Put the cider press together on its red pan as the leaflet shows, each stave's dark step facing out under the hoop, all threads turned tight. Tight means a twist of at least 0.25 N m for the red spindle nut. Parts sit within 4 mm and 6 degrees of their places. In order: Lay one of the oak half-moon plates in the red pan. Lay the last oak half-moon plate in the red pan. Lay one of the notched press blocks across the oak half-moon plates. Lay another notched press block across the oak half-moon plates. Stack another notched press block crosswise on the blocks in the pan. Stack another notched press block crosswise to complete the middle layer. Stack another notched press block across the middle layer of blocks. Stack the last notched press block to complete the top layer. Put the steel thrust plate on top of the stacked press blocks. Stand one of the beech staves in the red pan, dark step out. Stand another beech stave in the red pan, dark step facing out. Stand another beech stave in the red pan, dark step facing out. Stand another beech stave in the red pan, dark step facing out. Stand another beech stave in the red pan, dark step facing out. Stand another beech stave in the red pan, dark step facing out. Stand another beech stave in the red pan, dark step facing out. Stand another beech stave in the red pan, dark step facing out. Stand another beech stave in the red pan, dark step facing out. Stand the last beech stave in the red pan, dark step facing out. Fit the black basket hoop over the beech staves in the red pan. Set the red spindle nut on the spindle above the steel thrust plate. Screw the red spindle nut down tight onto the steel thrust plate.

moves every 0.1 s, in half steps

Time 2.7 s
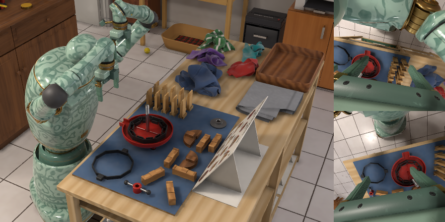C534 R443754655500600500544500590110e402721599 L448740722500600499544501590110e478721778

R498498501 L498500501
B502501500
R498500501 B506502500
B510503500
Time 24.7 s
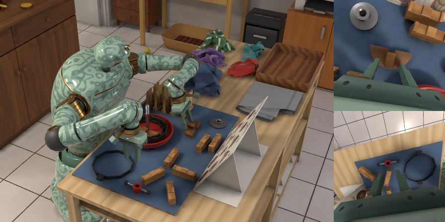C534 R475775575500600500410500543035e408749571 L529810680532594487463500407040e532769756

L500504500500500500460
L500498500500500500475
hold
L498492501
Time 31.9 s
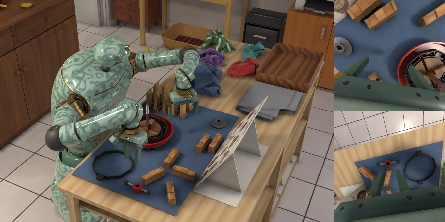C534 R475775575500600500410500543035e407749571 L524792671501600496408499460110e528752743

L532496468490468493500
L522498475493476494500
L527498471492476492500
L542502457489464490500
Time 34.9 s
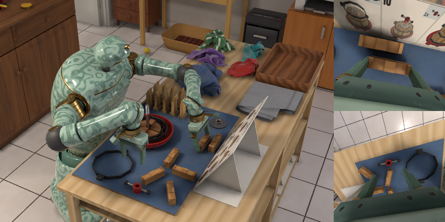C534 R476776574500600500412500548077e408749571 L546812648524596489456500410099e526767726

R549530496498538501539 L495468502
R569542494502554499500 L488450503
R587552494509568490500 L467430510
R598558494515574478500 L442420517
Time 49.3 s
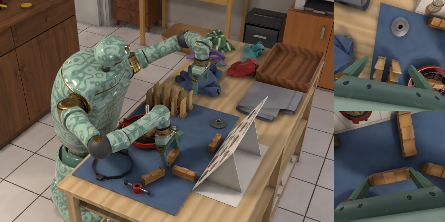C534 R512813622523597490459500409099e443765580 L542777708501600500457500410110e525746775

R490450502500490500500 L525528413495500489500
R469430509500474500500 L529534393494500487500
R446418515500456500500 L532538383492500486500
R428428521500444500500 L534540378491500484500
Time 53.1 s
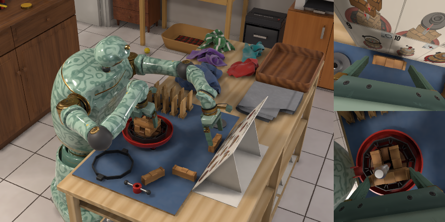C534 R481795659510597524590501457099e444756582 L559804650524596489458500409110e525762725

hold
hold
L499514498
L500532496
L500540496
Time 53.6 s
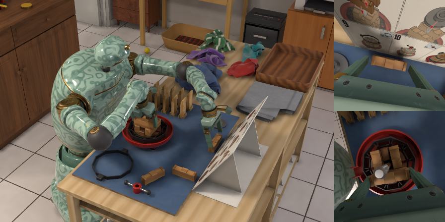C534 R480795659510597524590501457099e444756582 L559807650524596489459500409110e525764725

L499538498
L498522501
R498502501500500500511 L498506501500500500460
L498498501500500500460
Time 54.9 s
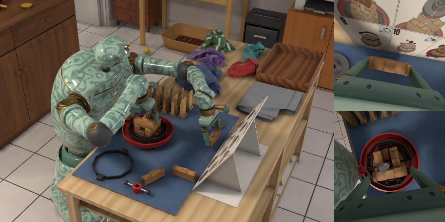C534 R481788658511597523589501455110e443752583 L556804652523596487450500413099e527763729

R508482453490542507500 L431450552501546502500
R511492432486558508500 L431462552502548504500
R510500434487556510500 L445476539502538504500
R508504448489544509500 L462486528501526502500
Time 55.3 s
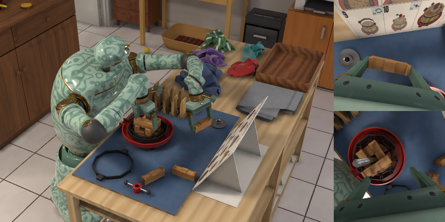C534 R483786646511599511568501426110e438748581 L542796662518596480425500434099e530759744

R505502467492530508500 L474492520501518502500
R502502475496522506500 L473490518501518502500
R505504463494532507500 L459486527501528502500
R508506444493550510500 L439480540500540500500
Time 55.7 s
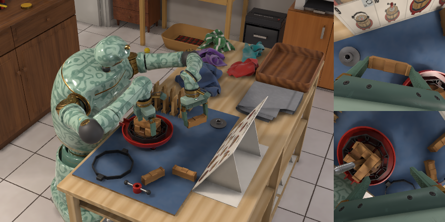C534 R484787638507600505549501413110e436747580 L536794667514596478415500447099e531759750

R512510423495570513500 L417474550500554500500
R515512406497584512500 L398470551501564502500
R516512403498586510500 L390468542502568504500
R515512415499580507500 L391468530501566502500
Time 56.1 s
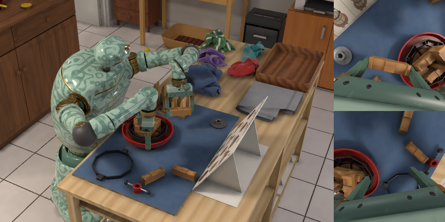C534 R488789620499600501494501400110e430749577 L516788677504596473401501489099e530756759

R511508436499560503500 L407476512501554502500
R508506459498538501500 L429482498501540502500
R507504471497526499500 L453488492501524502500
R506504473499526498500 L470492491501514502500
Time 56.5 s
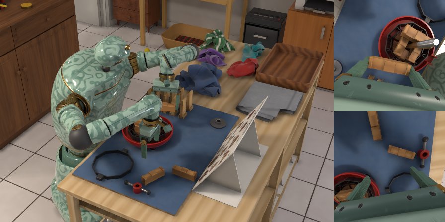C534 R490791609498600501460500408110e428751575 L500785678496597474402501519099e530754756

R509512457499540498500 L466494487500516500500
R514522437499556498500 L454494481500522500500
R511540436499556498500 L443498475500526500500
R511550449497546499500 L439504475500528500500
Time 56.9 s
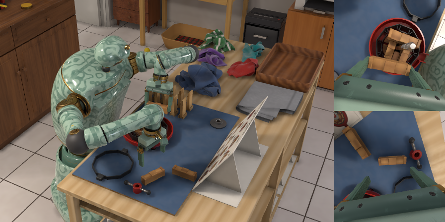C534 R492796598499600501431500428110e425755573 L491784674492597476406501534099e529752748

R505544472497528499500 L455512483498520501500
R500530491 L480516494499510503500
R500524500 L494518501
R500520500500500500500 L496518502e503518497
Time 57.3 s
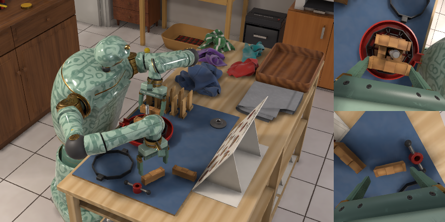C534 R493804594500600500422500437110e424760572 L485787672489596476410500543099e529754743

R498514501 L498512501e503516497
hold
hold
L498498501
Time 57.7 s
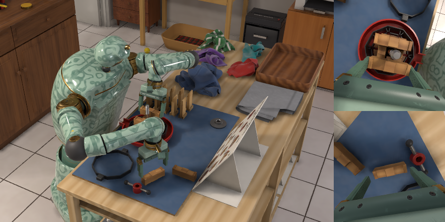C534 R493806594499600501422500437110e424761572 L485789672489597476410500543099e529756743

hold
hold
L499502498
L498504496
L496506495
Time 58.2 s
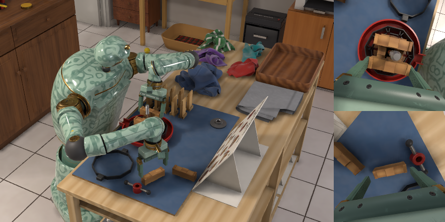C534 R493806594499600501422500437110e424761572 L485790671489597476410500543099e529757742

L495508493
L498508495499500498500
L499508498
L498510501
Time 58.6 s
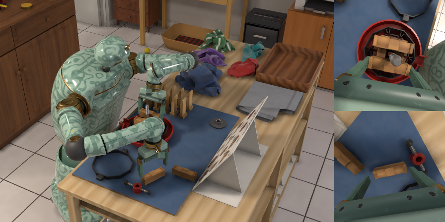C534 R493806594499600501422500437110e424761572 L485792670489597476410501543099e529758741

L498510501
L498510501
L498508501
hold
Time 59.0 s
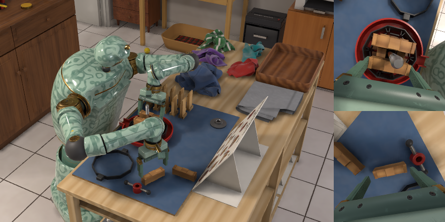C534 R493806594499600501422500437110e424761572 L485794670490597476410501543099e530759741

hold
R500502500
R499516498
R497530497
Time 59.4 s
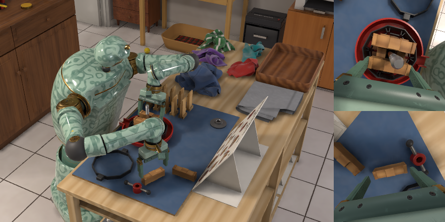C534 R493807594499600501422500437110e424761572 L485794670490597476410501543099e530759741

R497538499
R498536501
R498522501
R498508501500498500460 L498498501500500500511
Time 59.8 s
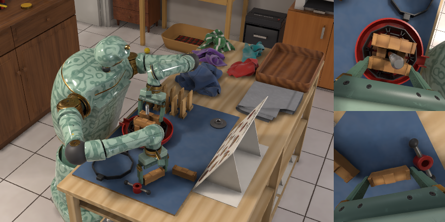C534 R493815593499600501422500437110e424765571 L485794670490597476410501543099e530759741

R500500500500498500460
R500498500500500500460
R498498501500500500490
R498498501500500500490 L498498501
R498498501500500500490 L498482501
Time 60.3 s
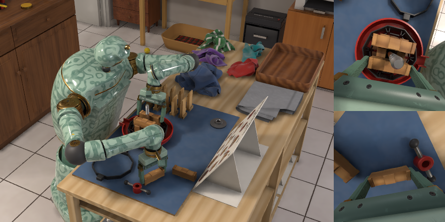C534 R493815593499600501423500437099e424765571 L485794670489597476410501543110e530759741

L501466502
R501492502 L500464500
R500486504 L501470502
R498474514500498500500 L507470506
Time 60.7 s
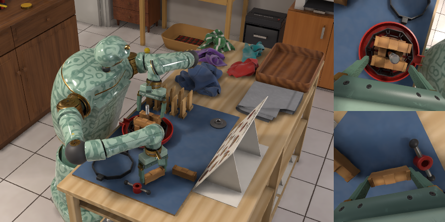C534 R493814594499600501423500437099e424765571 L485787670489597476410501543110e529755741

R498462529500496500500 L517468514502500499500
R496446556500490500500 L543470533505500498500
R496438580500484500500 L572474554509500496500
R496434600500480500500 L590480570513500494500
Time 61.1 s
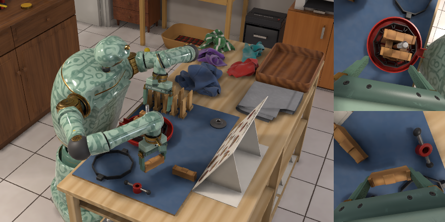C534 R492803605500600501427500431099e428759573 L494781677491597480410501543110e529750750

R495436607500480500500 L596486574513500494500
R494436610500480500500 L598488575513500494500
R494438612500480500500 L599488577515500494500
R493438614500478500500 L600488578515498494500
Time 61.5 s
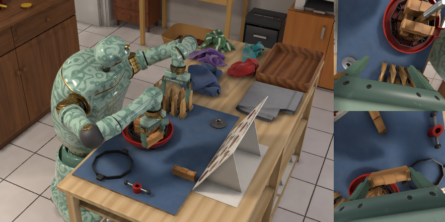C534 R492790628500600500438500421099e439751581 L515778692494599488410500543110e527746767

R495440613502478499500 L599488577514498492500
R494446612503478501500 L596488574514500492500
R495456607503480501500 L586488567513500494500
R497480589502484499500 L566492550509500496500
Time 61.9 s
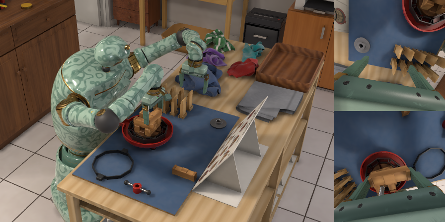C534 R491778652499600500452500413099e451742594 L535776708498600497410499543110e523742777

R498504564502488499500 L543494533507500495500
R498518536 L522496515505500496500
R498522516
R498522505500498500500 L500500500
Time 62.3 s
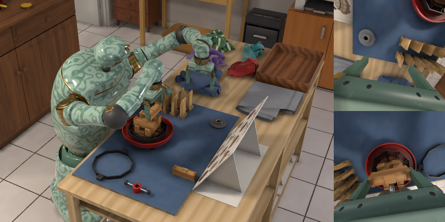C534 R490781661500600501456500410099e457744599 L541775712500600500410500543110e522741778

R498520501
R500512500
L498498501
hold
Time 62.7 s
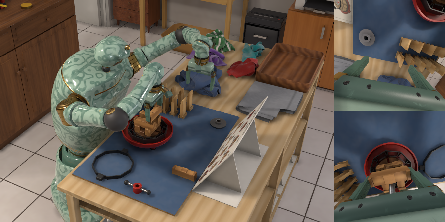C534 R490784661499600500457500410099e457746598 L541775712500600500410500543110e522741778

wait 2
R496500502
R495504502
R493506503499500498500
R493506503
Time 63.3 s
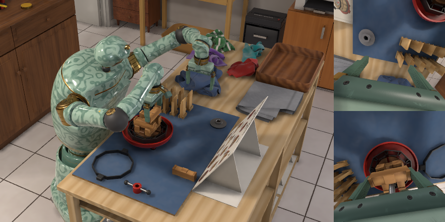C534 R490785662500600500457500410099e458746598 L541775712500600500410500543110e522741779

R495508502
R496510502
R498510501
R498510501
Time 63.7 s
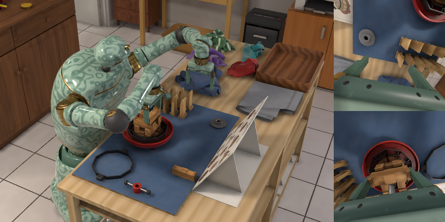C534 R489787662500600500457500410099e458748598 L541775712500600500410500543110e522741778

R498508501
hold
R500502500
hold
hold
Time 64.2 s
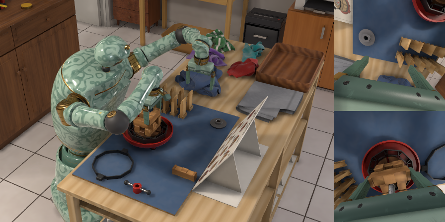C534 R489789662500600500457500410099e458749598 L541775712500600500410500543110e522741779

R498500501500500500511
hold
hold
hold
R500494500
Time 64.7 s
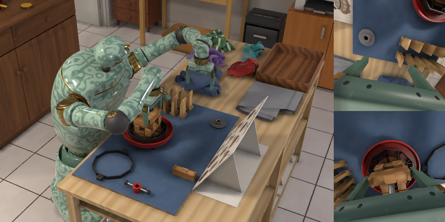C534 R489789662500600500457500410110e458749598 L541775712500600500410500543110e522741778

R500480500
R498468501
R496468502
R497470499
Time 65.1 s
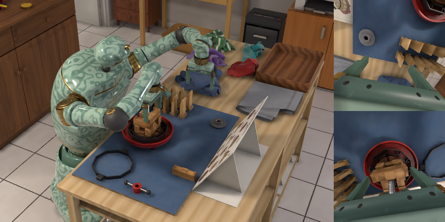C534 R489784662500600500457500410110e457745598 L541775712500600500410500543110e522741778

R502472495499500498500
R507472486498500496500
R517476464498500495500
R530486439496500491460
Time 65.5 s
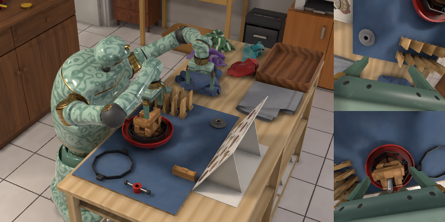C534 R491778658502600499457500410110e454741597 L541775712500600500410500543110e522741778

R541508414494500487460
R548524400493502484460
R553536396491502484476
R553540396491500484500
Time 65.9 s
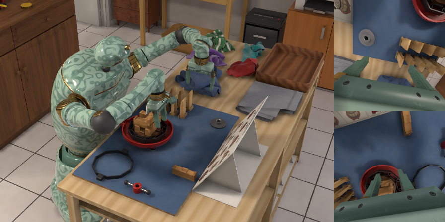C534 R501782638512599495456501410046e446744588 L541775712500600500410500543110e522741779

R554544393490500482500
R552544394492502482500
R551546397493502484500
R547548407491502484500
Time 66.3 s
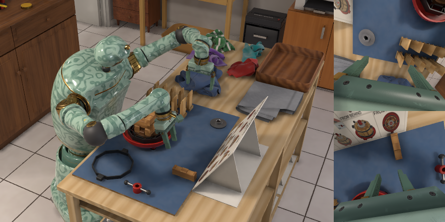C534 R512792615524597489456501410046e440752581 L541775712500600500410500543110e522741779

R539548424492502486500
R527542447495500489500
R513530470
R504522489
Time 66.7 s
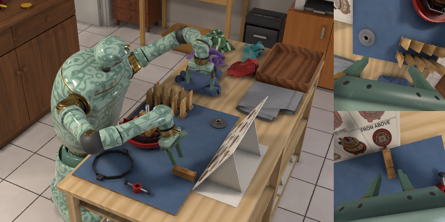C534 R518801603530594486456501410046e437758578 L541775712500600500410500543110e522741779

R502520499
R501520502
R498512501
R498502501
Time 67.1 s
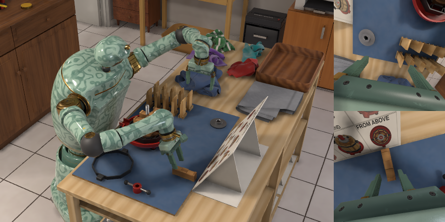C534 R519805602530594486456501410046e437760577 L541775712500600500410500543110e522741778

hold
hold
hold
R500512500
R501526497500498500500
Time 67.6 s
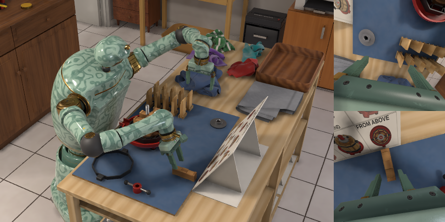C534 R519806602531594486456501410046e437761577 L541775712500600500410500543110e522741778

R501534497
R502532499
R500520500
R498506501499500498460
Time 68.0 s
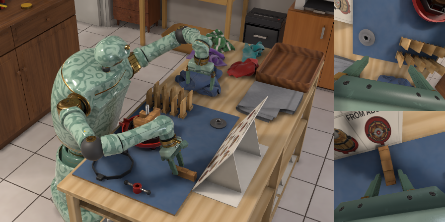C534 R519813602530594486457500410046e437764577 L541775712500600500410500543110e522741778

R498498501499500498460
R498498501500500500465
hold
R498494501 L500500500500500500460
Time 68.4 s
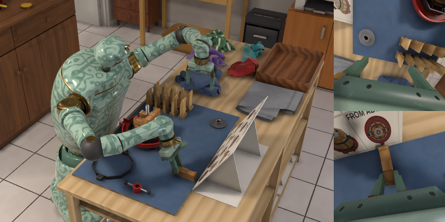C534 R519813602531594486457500410025e437764577 L541775712500600500410500543110e522741778

R498480501 L511508491500500500460
R498460501 L525520478500500500460
R496432506500496500500 L547538462
R488412516500488500500 L565552450499500498500
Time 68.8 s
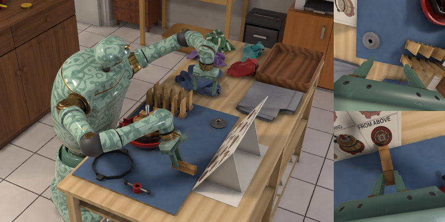C534 R519802603531594486459501409025e437760577 L549781706499600500410499543071e524743773

R470410542500470500500 L575568443499500498482
R452422565500452500500 L575576441
R438430582500438500500 L562580451498502496500
R427436593500432500500 L544576465
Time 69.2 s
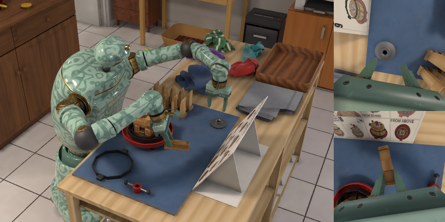C534 R508786617535594498495500400025e432752577 L563797695499600500410499544065e529750759

R423436599500428500500 L525556482
R423438599501426502500 L508536494
R423440597501426502500 L499526498
R421440598500426500500 L500522500
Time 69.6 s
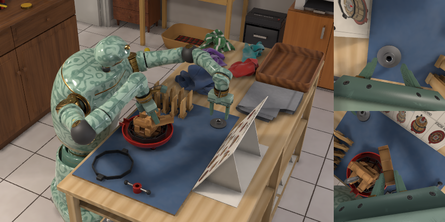C534 R492772638531594516546500411025e430746578 L565806693500600500410500544065e530756756

R421440598500426500500 L500512500
R422442596501428502500 L498504501
R431454583501438502500
R443472569501448502500
